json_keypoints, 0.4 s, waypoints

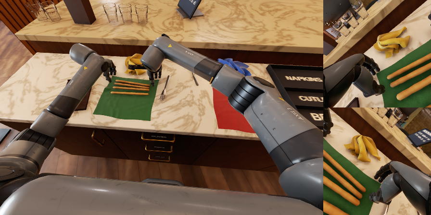R 637 94 32, -3 0 -100, 100 1 -3, 43, tips 16 17 124, 26 76 125, 6 76 125, -15 77 121. L 645 332 31, -2 1 -100, -100 -1 2, 41, tips 17 -18 124, 26 -76 125, 6 -76 125, -15 -77 121. Base. Head 5 56. Camera 121 6 529, 56 5 -83, 8 -100 0
{"right": {"points": [640.4, 94.5, 151.6, 605.5, 93.6, 32.5, 668.2, 94.4, 30.7], "thumb": [16.3, 17.0, 124.0], "index": [26.2, 76.3, 125.0], "middle": [5.6, 76.2, 125.0], "ring": [-15.2, 76.6, 121.2]}, "left": {"points": [647.4, 330.8, 150.8, 614.3, 331.5, 31.5, 675.7, 332.0, 30.2], "thumb": [16.8, -17.9, 123.8], "index": [26.2, -76.0, 124.6], "middle": [5.6, -75.6, 124.9], "ring": [-15.2, -76.6, 121.3]}, "base": [0.0, 0.0, 0.000], "head": [0.083, 0.974]}

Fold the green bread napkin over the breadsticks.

{"right": {"points": [637.0, 93.2, 138.0, 602.3, 92.3, 19.0, 664.7, 93.1, 17.1], "thumb": [16.4, 17.0, 124.0], "index": [26.2, 76.2, 125.5], "middle": [5.6, 76.7, 124.5], "ring": [-15.5, 76.4, 121.2]}, "left": {"points": [644.2, 328.9, 137.9, 611.0, 329.7, 18.5, 672.7, 330.1, 17.3], "thumb": [16.9, -17.6, 123.8], "index": [26.1, -76.2, 124.6], "ring": [-15.1, -76.7, 121.3]}, "base": [-0.1, 0.0, 0.000]}
